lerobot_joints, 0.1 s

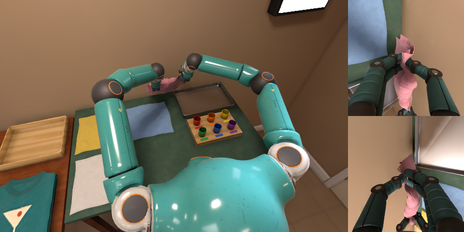R joints 108 47 -74 77 66 -72 -122, 704 -106 1055, 63 1 -78, -78 -1 -63, 0, tips 0 -7 146, 12 4 148, -12 5 147. L joints 133 36 -121 73 -85 45 66, 705 62 1031, 62 -1 -79, 79 -1 62, 0, tips 0 6 144, 12 -7 146, -12 -7 145. Torso joints 449. Base. Camera -111 158 1685, 64 -16 -75, -26 -97 -1
{"right_j1.pos": 108.0, "right_j2.pos": 46.6, "right_j3.pos": -73.7, "right_j4.pos": 77.5, "right_j5.pos": 65.8, "right_j6.pos": -71.5, "right_j7.pos": -121.9, "right_grip.pos": 0, "right_thumb_x.pos": 0.0, "right_thumb_y.pos": -7.0, "right_thumb_z.pos": 146.1, "right_index_x.pos": 11.5, "right_index_y.pos": 4.5, "right_index_z.pos": 147.7, "right_middle_x.pos": -11.5, "right_middle_y.pos": 5.0, "right_middle_z.pos": 146.8, "left_j1.pos": 133.0, "left_j2.pos": 36.1, "left_j3.pos": -120.7, "left_j4.pos": 72.6, "left_j5.pos": -84.6, "left_j6.pos": 44.9, "left_j7.pos": 66.5, "left_grip.pos": 0, "left_thumb_x.pos": 0.0, "left_thumb_y.pos": 5.6, "left_thumb_z.pos": 143.5, "left_index_x.pos": 11.5, "left_index_y.pos": -6.5, "left_index_z.pos": 145.6, "left_middle_x.pos": -11.5, "left_middle_y.pos": -6.8, "left_middle_z.pos": 145.1, "t1.pos": 449.1, "forward.pos": 0.0, "left.pos": 0.0, "turn_left.pos": 0.0}

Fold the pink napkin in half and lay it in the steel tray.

{"right_j1.pos": 108.0, "right_j2.pos": 46.5, "right_j3.pos": -73.7, "right_j4.pos": 77.4, "right_j5.pos": 65.8, "right_j6.pos": -71.5, "right_j7.pos": -121.8, "right_grip.pos": 0, "right_thumb_x.pos": 0.0, "right_thumb_y.pos": 6.8, "right_thumb_z.pos": 139.5, "right_index_x.pos": 11.5, "right_index_y.pos": -6.5, "right_index_z.pos": 142.4, "right_middle_x.pos": -11.5, "right_middle_y.pos": -3.6, "right_middle_z.pos": 142.6, "left_j1.pos": 133.0, "left_j2.pos": 36.1, "left_j3.pos": -120.7, "left_j4.pos": 72.7, "left_j5.pos": -84.6, "left_j6.pos": 44.8, "left_j7.pos": 66.5, "left_grip.pos": 0, "left_thumb_x.pos": 0.0, "left_thumb_y.pos": -0.1, "left_thumb_z.pos": 141.1, "left_index_x.pos": 11.5, "left_index_y.pos": -0.6, "left_index_z.pos": 143.3, "left_middle_x.pos": -11.5, "left_middle_y.pos": -2.3, "left_middle_z.pos": 143.3, "t1.pos": 449.1, "forward.pos": 0.0, "left.pos": -30.2, "turn_left.pos": 0.0}
